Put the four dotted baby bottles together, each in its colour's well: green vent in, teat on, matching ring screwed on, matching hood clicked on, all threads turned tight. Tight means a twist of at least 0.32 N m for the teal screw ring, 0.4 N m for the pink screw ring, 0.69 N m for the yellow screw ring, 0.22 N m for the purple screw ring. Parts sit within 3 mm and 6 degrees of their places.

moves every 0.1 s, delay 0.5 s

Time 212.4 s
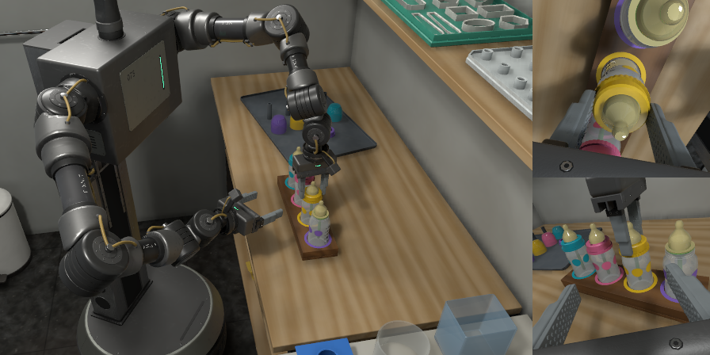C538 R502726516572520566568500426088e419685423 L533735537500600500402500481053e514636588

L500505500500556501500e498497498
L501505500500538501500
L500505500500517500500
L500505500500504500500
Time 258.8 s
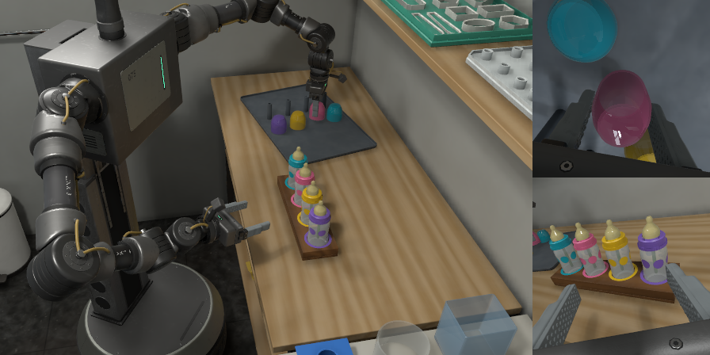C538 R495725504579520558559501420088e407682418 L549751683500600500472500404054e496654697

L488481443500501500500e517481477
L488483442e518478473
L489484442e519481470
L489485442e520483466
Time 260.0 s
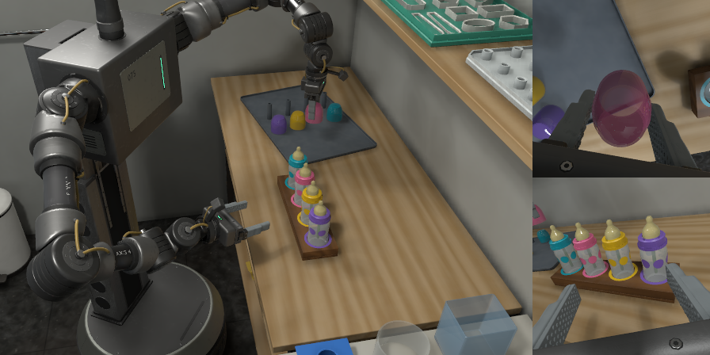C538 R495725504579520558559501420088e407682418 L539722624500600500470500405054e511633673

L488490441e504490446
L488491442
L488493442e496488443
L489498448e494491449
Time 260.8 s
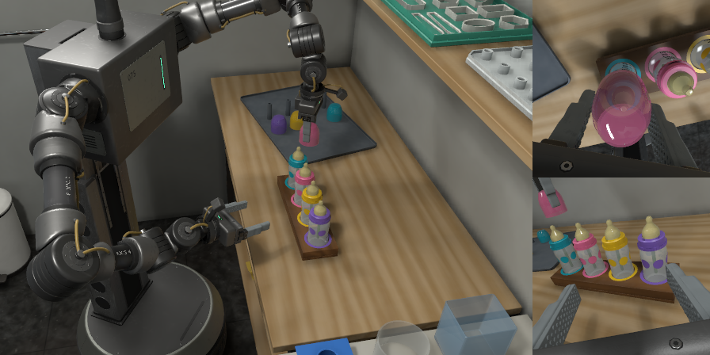C538 R495725504579520558559501420088e407682418 L531713574500600500469500405054e520623627

hold
hold
hold
hold
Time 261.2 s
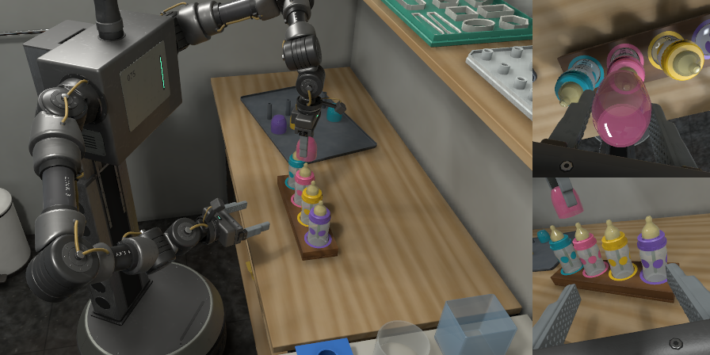C538 R495725504579520558559501419088e407682418 L529714559500600501469500405054e519622616

hold
L500508501
L500517501
L500525501
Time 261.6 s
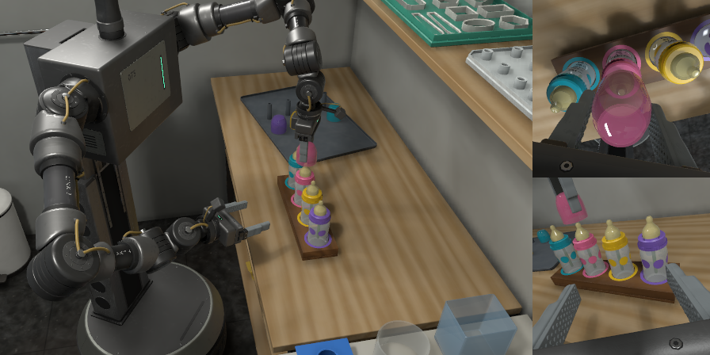C538 R495725504579520558559501420088e407682418 L529716559500600500469500405054e519624615

L500526500
L500522500
L500517500500501500506
L500513500
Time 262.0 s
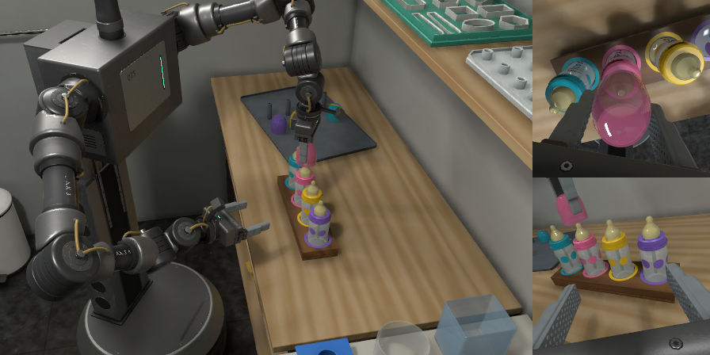C538 R495725504579520558559501420088e407682418 L529718559500600500469500405054e519624615

L499511500
L499507500
L500503500500500500515
hold
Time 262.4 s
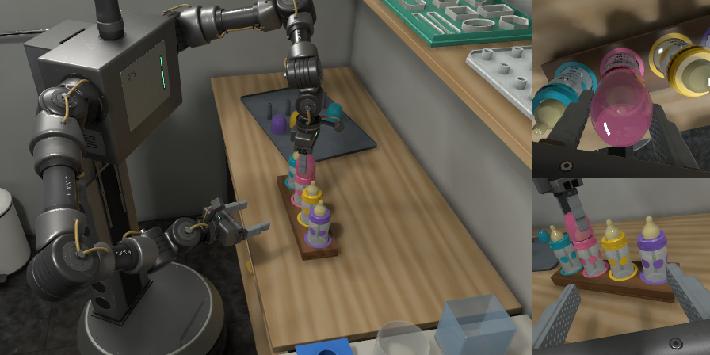C538 R495725504579520558559501420088e407682418 L529728559500600500469500405056e521631614

hold
hold
hold
hold
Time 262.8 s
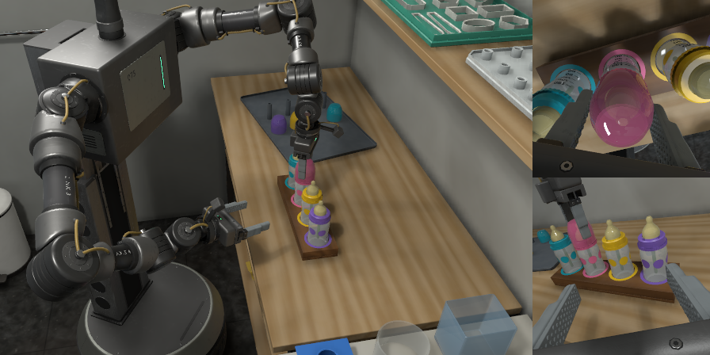C538 R495725504579520558559501420088e407682418 L529731559500600500468500405058e522634613

hold
hold
L500510500
L500520500
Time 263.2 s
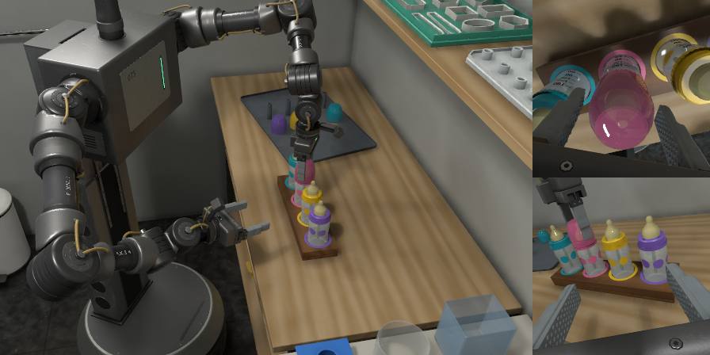C538 R495725504579520558559501420088e407682418 L529731559500600500468500405072e522634613

L500527501
L500527501
R500500500 L499524500
L499518500
L500515500
L500519501
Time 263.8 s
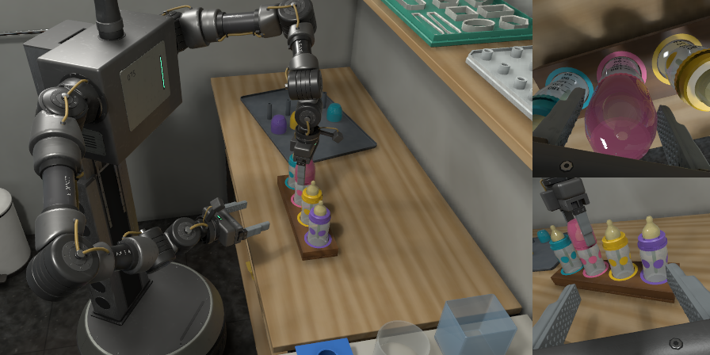C538 R495725504579520558559501420088e407682418 L529736559500600500468500405072e522637612

L500518502
hold
hold
hold
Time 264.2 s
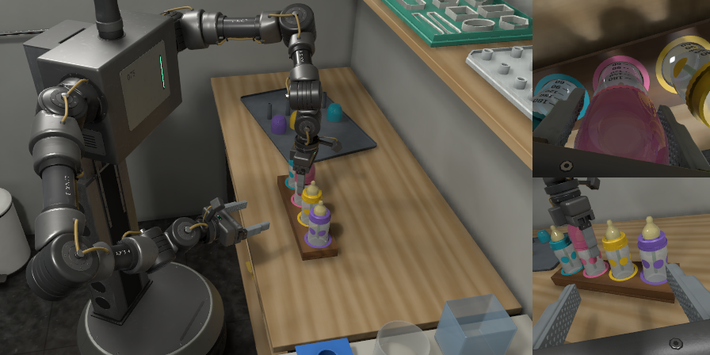C538 R494725504579520558559501420088e407682418 L529743558500600500468500405072e523643611

hold
L500506502e499498497
L500494502e499490501
L500475501e498480504
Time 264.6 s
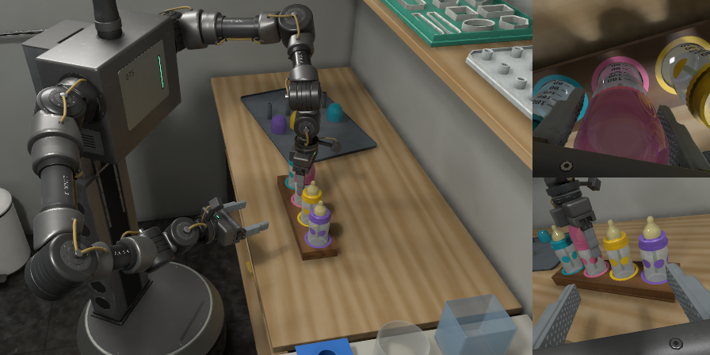C538 R494725504579520558559500420088e407682418 L529744558501600499468499405072e523644611

L500455501e496468507
L499445501
L498447501500500500506
L500460505
L502472510
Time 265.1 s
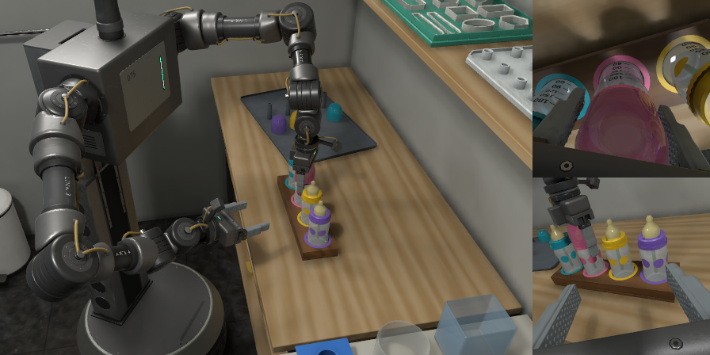C538 R495725504579520558559501420088e407683418 L529740559500600500468500405072e523640612

L503484523
L502492536
L502499548
L502503555e500497551
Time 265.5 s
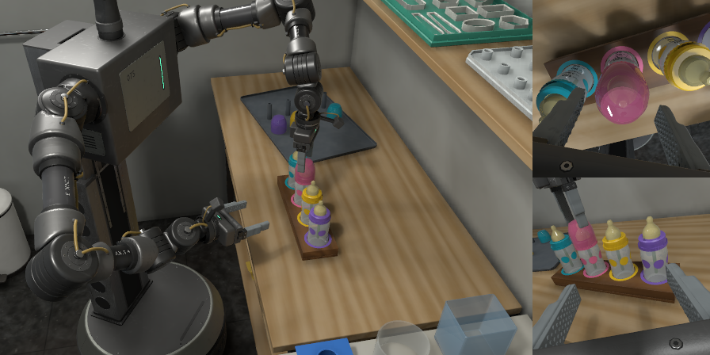C538 R494725504579520558559501420088e407682418 L529722559500600500468500405076e521629614

L503506558500500500500e498500554
L503507558
L502508558
L502508558
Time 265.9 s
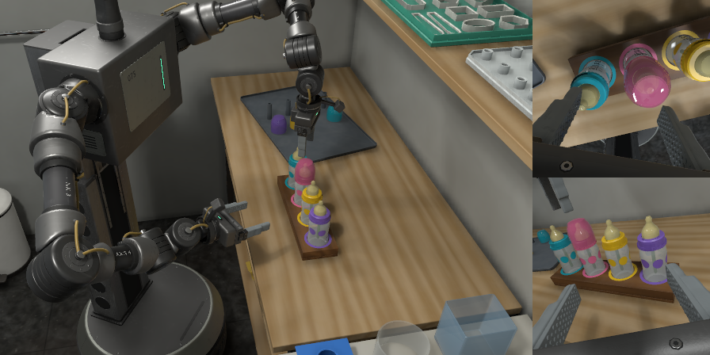C538 R495725504579520558559501420088e407682418 L529716569500600500468500405078e520624623

L503508558
L503508558500501500500e484508552
L503509557e482509548
L503509556e480511547
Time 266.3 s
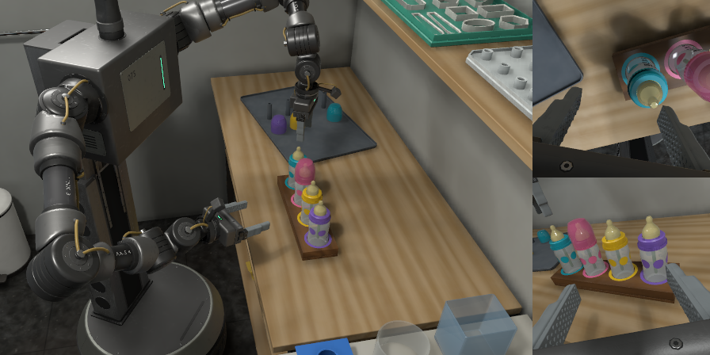C538 R495725504579520558559501420088e407682418 L530718592500600500468500405078e519624644

L503510557e478515545
L503511557e475515545
L502512558e474517541
L503511557e473517538
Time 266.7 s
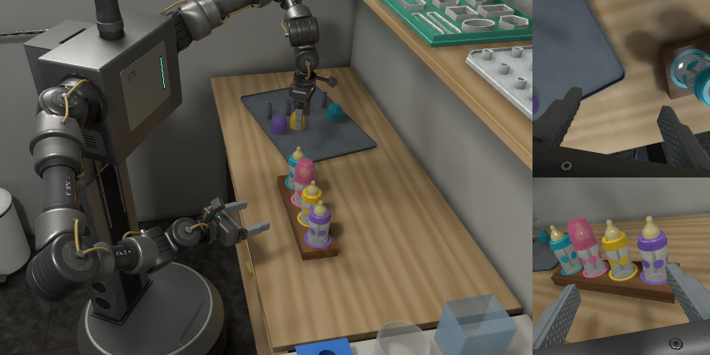C538 R495725504579520558559501420088e407682418 L530721615500600499467499405078e513628666

L503512556e472518536
L503514555e473519531
L503518554501501500500e474524529
L503521551
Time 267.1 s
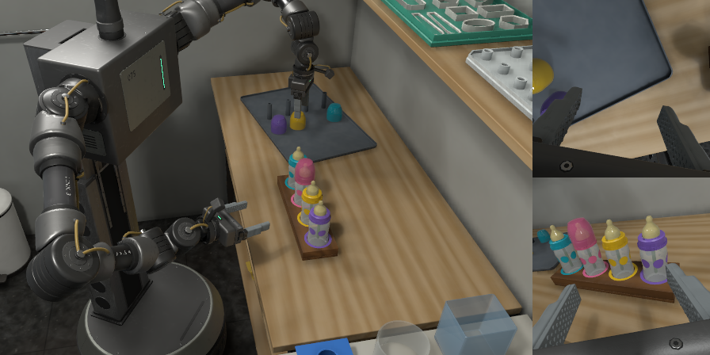C538 R495725504579520558559501420088e407682418 L530725638500600499467499406078e503633685

L502525541
L501528529e490518510
L500526515e497515503
L500520506e500511501
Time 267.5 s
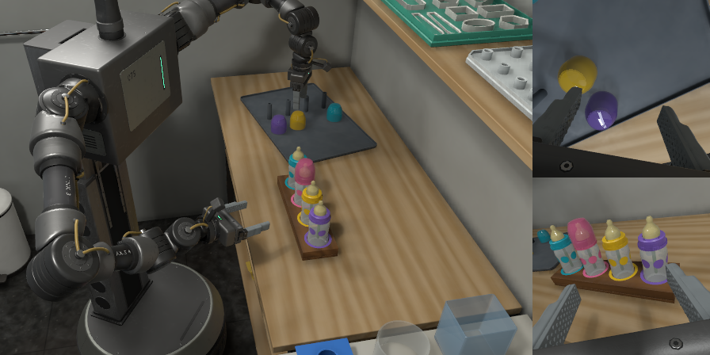C538 R495725504579520558559501420088e407682418 L530731660500600499467499406078e491640699

L501511501e501506500
hold
hold
hold
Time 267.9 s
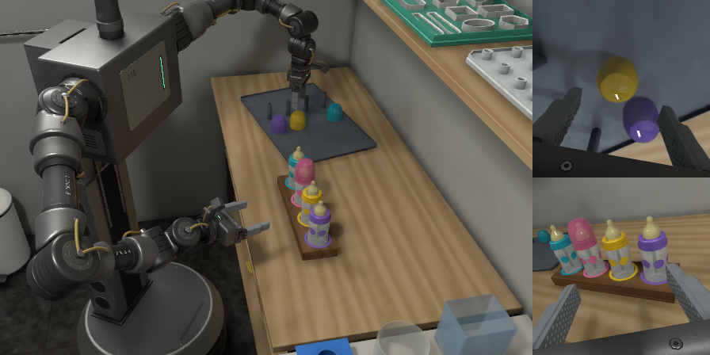C538 R495725504579520558559501420088e407682418 L530742676499600500466500406078e484650706

hold
hold
L500500499
hold
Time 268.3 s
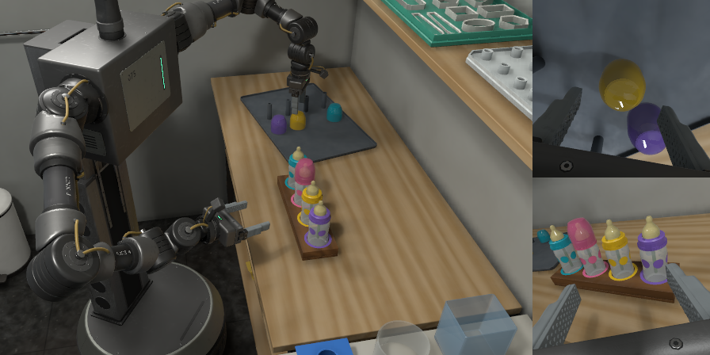C538 R495725504579520558559501420088e407682418 L531745676500600500466500406078e484652706

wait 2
L500510500
L500520500
L500529500
L500530500
Re500500500 L499525500e504511497
L500517500
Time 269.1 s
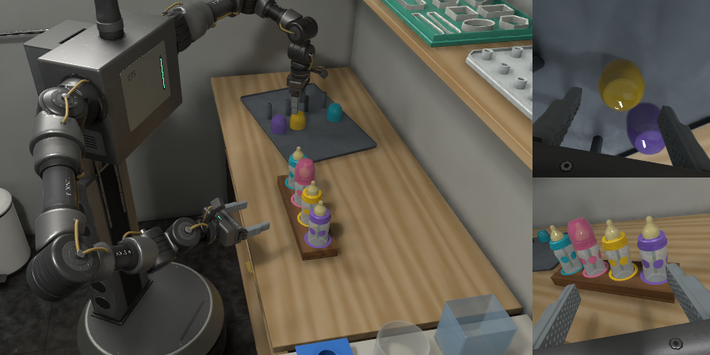C538 R495725504579520558559501420088e407682418 L531745676500600500466500406078e484652706

L499509500
hold
hold
L500500500500500500473
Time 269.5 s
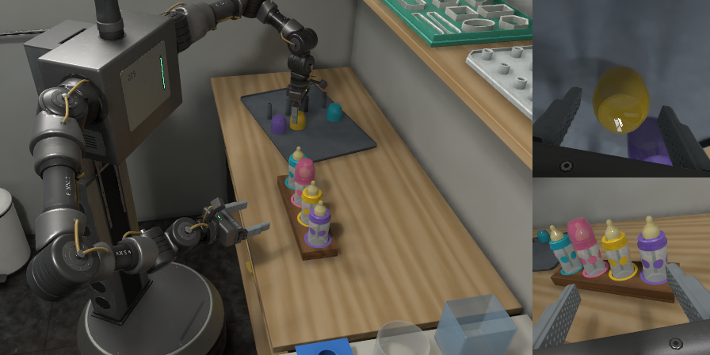C538 R495725504579520558559501420088e407682418 L531756676499600500466500406078e487654704

hold
hold
hold
hold
hold
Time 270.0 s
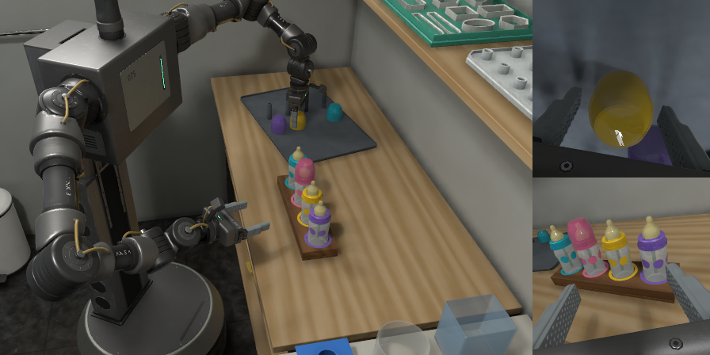C538 R495725504579520558559501420088e407682418 L530760676500600500466500406078e488656703

hold
hold
L500489500500500500497
L500477499
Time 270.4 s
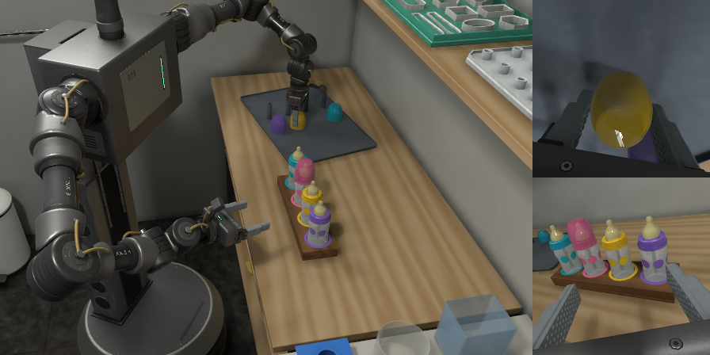C538 R495725504579520558559501420088e407682418 L531760676500600500466500406056e488656703

L500463495
L499457490
L499457477
L500461465500501500500
L500468454
